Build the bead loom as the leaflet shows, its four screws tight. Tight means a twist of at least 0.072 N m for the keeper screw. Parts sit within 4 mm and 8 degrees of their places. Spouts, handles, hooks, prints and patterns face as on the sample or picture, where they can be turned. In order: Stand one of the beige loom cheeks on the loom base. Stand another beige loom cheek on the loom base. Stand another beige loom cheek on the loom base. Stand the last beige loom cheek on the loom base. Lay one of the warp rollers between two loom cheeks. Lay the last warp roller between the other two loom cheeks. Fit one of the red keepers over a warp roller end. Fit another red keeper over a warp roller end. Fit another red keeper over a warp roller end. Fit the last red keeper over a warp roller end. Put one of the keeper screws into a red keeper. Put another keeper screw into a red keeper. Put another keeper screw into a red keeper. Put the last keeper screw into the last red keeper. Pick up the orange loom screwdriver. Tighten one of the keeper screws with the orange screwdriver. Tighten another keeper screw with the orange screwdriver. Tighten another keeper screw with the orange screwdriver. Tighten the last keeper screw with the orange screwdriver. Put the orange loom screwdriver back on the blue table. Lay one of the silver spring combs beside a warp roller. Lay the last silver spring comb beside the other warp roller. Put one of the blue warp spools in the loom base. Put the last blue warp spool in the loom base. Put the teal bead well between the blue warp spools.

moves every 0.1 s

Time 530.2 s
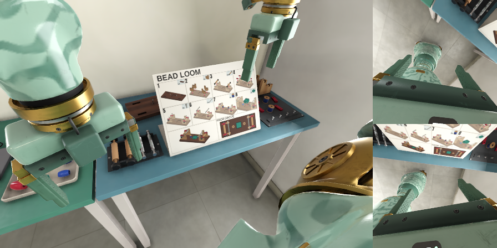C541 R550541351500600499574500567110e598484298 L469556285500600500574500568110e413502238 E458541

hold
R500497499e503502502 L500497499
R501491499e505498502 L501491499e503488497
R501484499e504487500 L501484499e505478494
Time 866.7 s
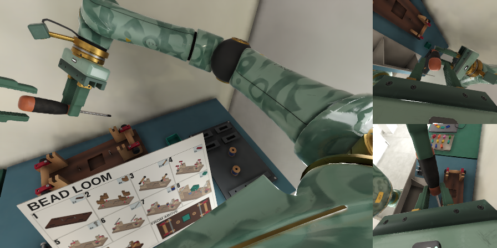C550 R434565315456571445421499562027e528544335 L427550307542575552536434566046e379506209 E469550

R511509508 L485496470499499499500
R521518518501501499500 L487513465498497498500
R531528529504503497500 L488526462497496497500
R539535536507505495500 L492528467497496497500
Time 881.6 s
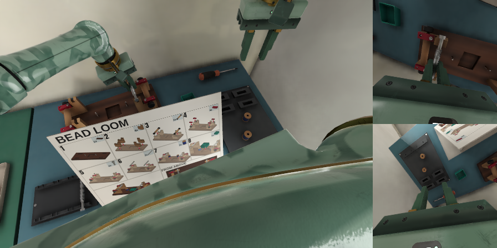C563 R544569335503600494400503496036e610529318 L451618351518598508412520458012e416548280 E477563

L501506500500499500500
L501506499
L501506499
L500506499
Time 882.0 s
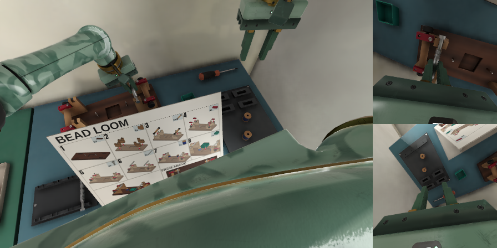C563 R544569335503600494400503496036e610529318 L451621351518598508412520457012e417549280 E477563

L499506500
L499505500
L500503500
hold
hold
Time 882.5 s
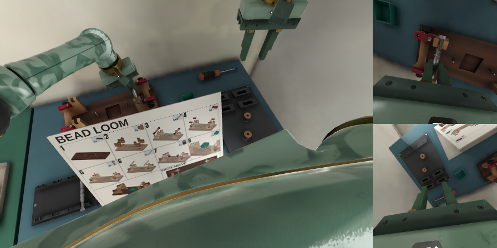C563 R544569335503600494400503496036e610529318 L451622351518598508412520457012e418551280 E477563

hold
L500501499500500500514
hold
hold
hold
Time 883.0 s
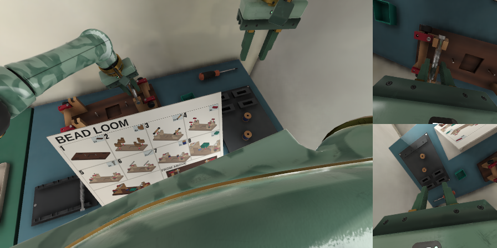C563 R544569335503600494400503496036e610529318 L451623351518598508412520457026e418551280 E477563

L500493499
L499482499e493487501
L488472496e482481497
L471466489500501499500e466479487
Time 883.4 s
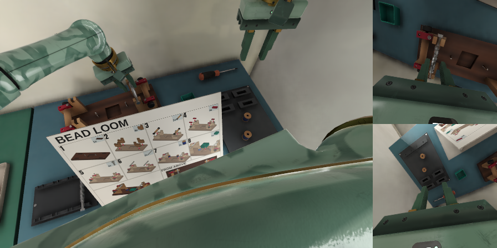C563 R544569335503600494400503496036e610529318 L448615350518598509412520457026e414547280 E477563

L456465482501501498500e454480478
L446468476501502497500e450482470
L442472470501502497500
L442476466501503497500
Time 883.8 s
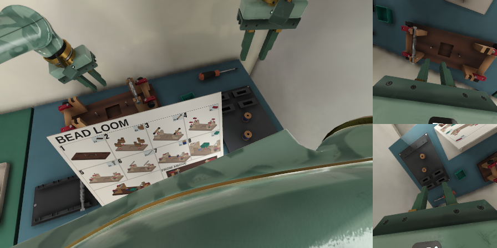C563 R544569335503600494400503496036e610529318 L426602339522597511412524460026e394539268 E477563

L445482460501503497500
L449488453501503496500
L457497446501503496500
L469506439500503496500e470499438
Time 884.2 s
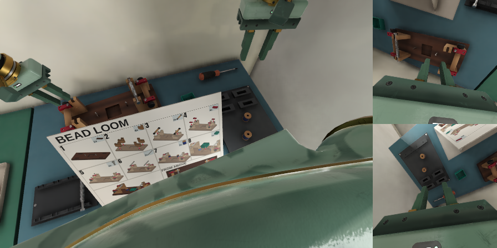C563 R544569335503600494400503496036e610529318 L409598323526596512411529464026e378538246 E477563

L483515435500503496500
L496523433501503496500
L506529434501503496500
L512532437500502496500
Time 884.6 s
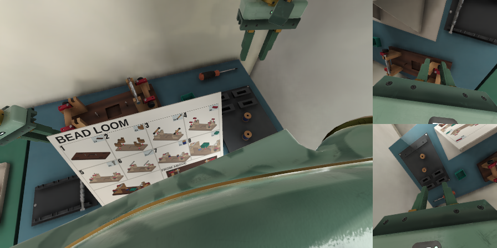C563 R544569335503600494400503496036e610529318 L406609293532594513412535469026e371540221 E477563

L517535440500502496500
L521537443501502497500
L521537449501502498500
L518535457500502498500
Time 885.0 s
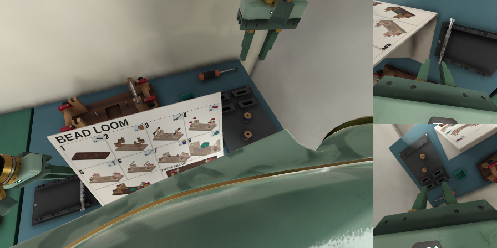C563 R544569335503600494400503496036e610529318 L414623273536593513412538471026e371542204 E477563

L513530470
L508523483
L504514492
L501506497
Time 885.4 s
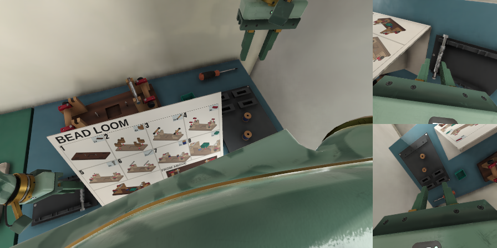C563 R544569335503600494400503496036e610529318 L418633264537592512412539472026e371545201 E477563

hold
L500500500
hold
L500503499
L498509499500499500500
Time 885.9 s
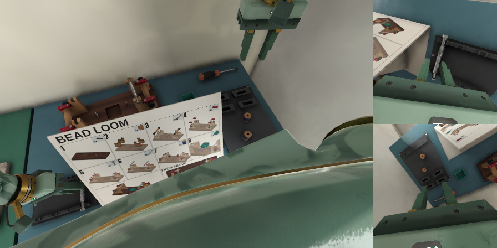C563 R544569335503600494400503496036e610529318 L417634264537592512412539472026e371545201 E477563

L498514499
L501516500500499500500
L502513500e501506508
L503508500e500502507
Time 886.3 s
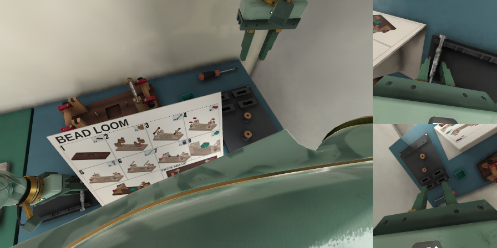C563 R544569335503600494400503496036e610529318 L418640264537592512413539470026e372548203 E477563

L501504501
hold
hold
hold
L500499499500500500474
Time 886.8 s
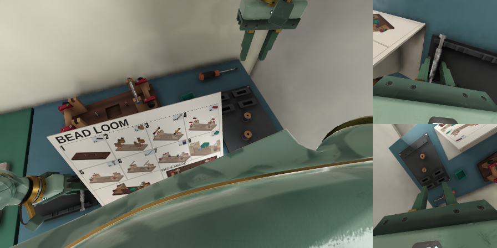C563 R544569335503600494400503496036e610529318 L418641264537592513413539471026e372548204 E477563

hold
hold
hold
L499494502
L497484505
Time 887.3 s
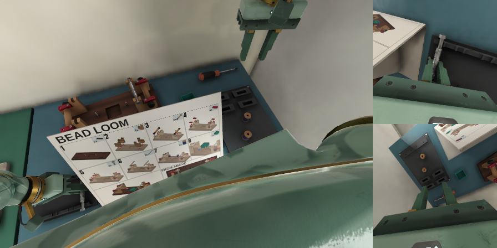C563 R544569335503600494400503496036e610529318 L418640264537592512413539470012e372548204 E477563

L490474516500499500500
L480467533500498500500
L473466547500498500500
L471467556500497500500
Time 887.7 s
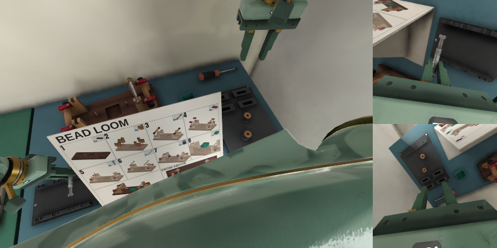C563 R544569335503600494400503496036e610529318 L410628276537592513413539469012e371544207 E477563

L472471560500496500500
L475473563500496500500
L482477565500496500500e507499550
L490480568501496501500e511497556
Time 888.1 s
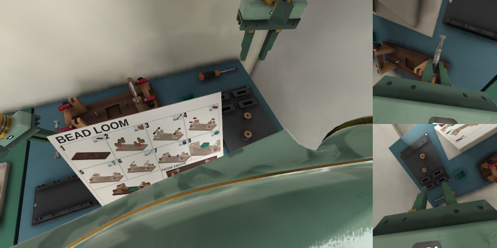C563 R544569335503600494400503496036e610529318 L401617299537592515415540464012e372545225 E477563

L498488566501496501500
L506498559
L509507543501498501500
L508513524
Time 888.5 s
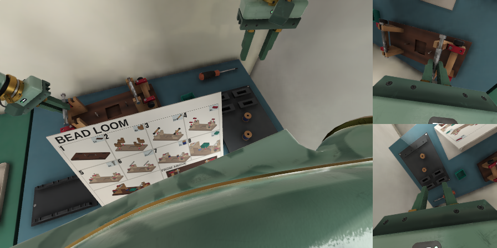C563 R544569335503600494400503496036e610529318 L401614326536592516417540461012e380546246 E477563

L504512509
L501507501
hold
hold
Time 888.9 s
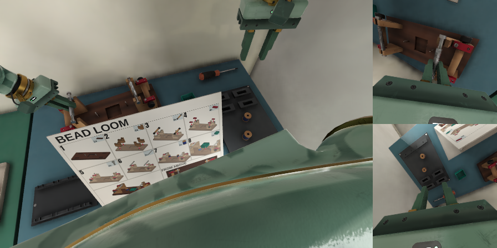C563 R544569335503600494400503496036e610529318 L402617328535592517417539461012e381548249 E477563

hold
L501504499499499500500
L501507499
L501508499
L500507499
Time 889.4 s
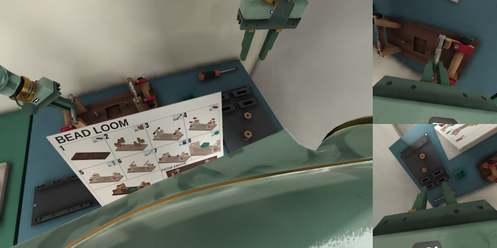C563 R544569335503600494400503496036e610529318 L402619328535592517417539460012e382549249 E477563

L500506499
L500506499
L500506500
L500505500
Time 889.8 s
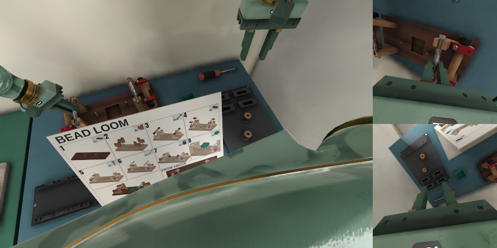C563 R544569335503600494400503496036e610529318 L402622328535592517417539460012e383551249 E477563

hold
hold
L500503499
hold
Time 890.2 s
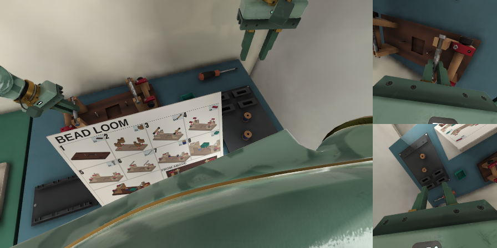C563 R544569335503600494400503496036e610529318 L402622328535592517417539460012e383551249 E477563

L500500500500500500500
hold
hold
hold
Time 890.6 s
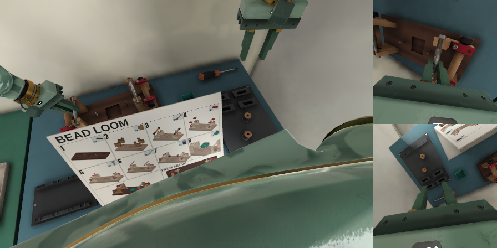C563 R544569335503600494400503496036e610529318 L402622328535592517417539460012e383551249 E477563

hold
L500500499500500500510
hold
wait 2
L500496500
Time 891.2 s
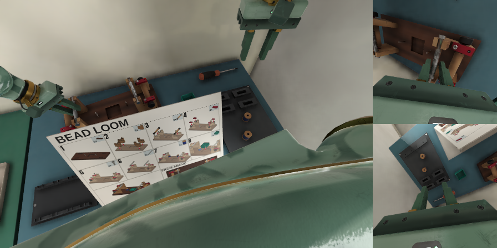C563 R544569335503600494400503496036e610529318 L402622328535592517417539460022e383551249 E477563

L500487498
L501476492499502501500
L500465477498507503500
L500457463497513505500
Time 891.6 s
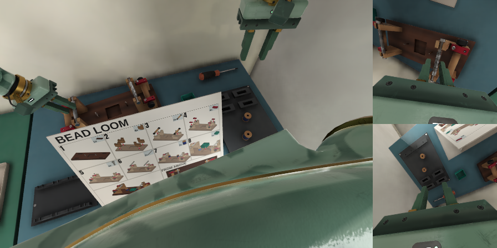C563 R544569335503600494400503496036e610529318 L402614324534593515415537463022e379546245 E477563

L499452452496520508500
L498451447496525510500e484467471
L498452444496528512500
L498452444496529513500
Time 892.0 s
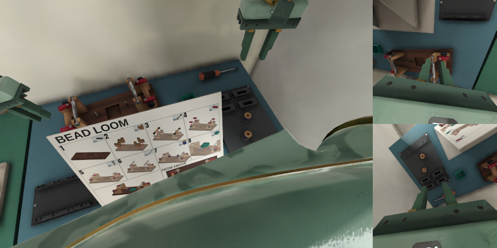C563 R544569335503600494400503496036e610529318 L402594303523597502403523491022e372533232 E477563

L497452444497528513500
L497454446499525511500
L498459451499520508500
L499466460499514506500
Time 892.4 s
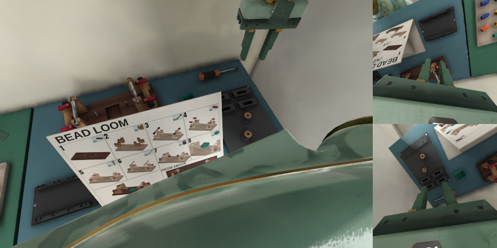C563 R544569335503600494400503496036e610529318 L401577284507600496403508522022e370525218 E477563

L500476472499507503500
L500486483
L500494492
hold
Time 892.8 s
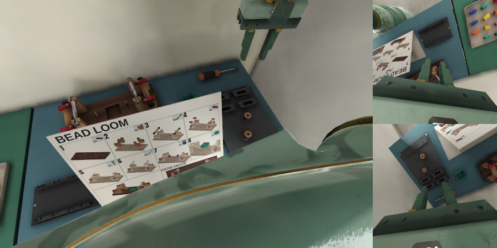C563 R544569335503600494400503496036e610529318 L401568274503600495405504531022e369522211 E477563

hold
hold
B501504506
B503512521
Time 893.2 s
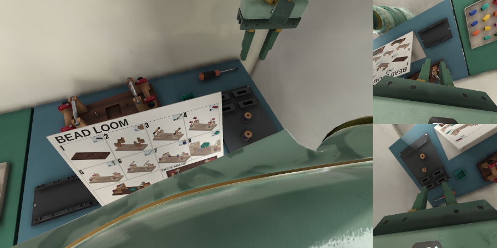C563 R544569335503600494400503496036e609529318 L401568274503600495405504531022e369522211 E477563

B505522539
B506530554
B507535563
B507537566
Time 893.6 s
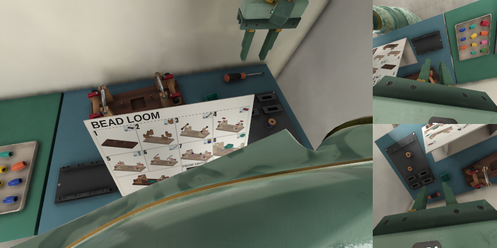C563 R544569334503600494400503496036e611529318 L401569273503600494405504531022e370522211 E477563

B506535562
B505530551
B504521536
B503510518
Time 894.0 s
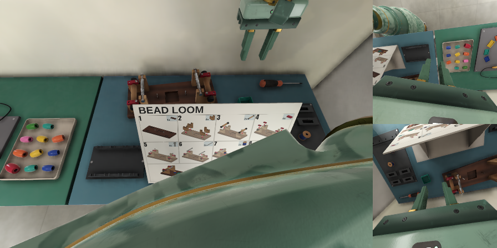C563 R544568335504600494400503496036e611529318 L401569274503600495405505531022e371522212 E477563

hold
hold
hold
hold
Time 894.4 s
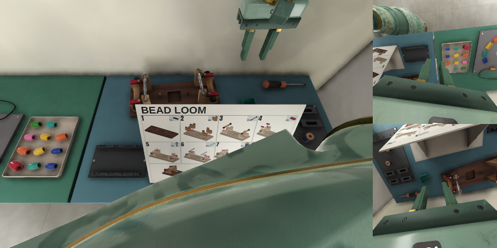C563 R544569335503600494400503496036e610529318 L401568273503600494405504531022e369522211 E477563

L498500499
hold
hold
hold
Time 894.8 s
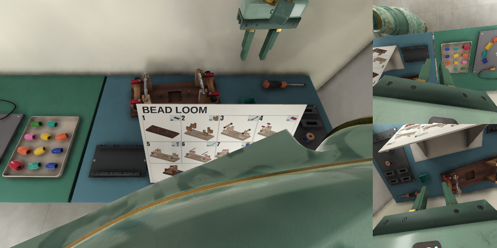C563 R544569335503600494400503496036e610529318 L401568274503600494405504531022e369522211 E477563

hold
R510504503500500500506
R523510507
R539519512
